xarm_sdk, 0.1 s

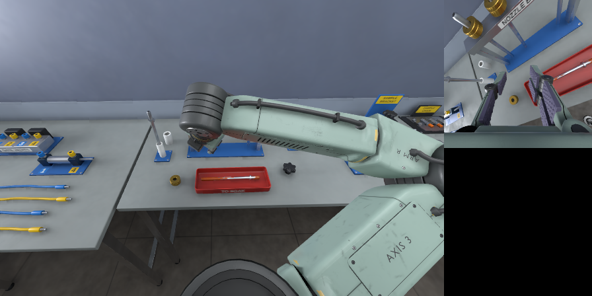R 603 156 168, 57 23 -79, -21 -89 -41, 45. Camera 236 19 511, 70 16 -69, 23 -97 0
arm.set_servo_cartesian([603.0, 155.8, 168.2, -152.6, -27.6, -26.7])
arm.set_gripper_position(316)

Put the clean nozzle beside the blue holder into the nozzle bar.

arm.set_servo_cartesian([605.5, 192.3, 181.1, -151.3, -37.9, -17.7])
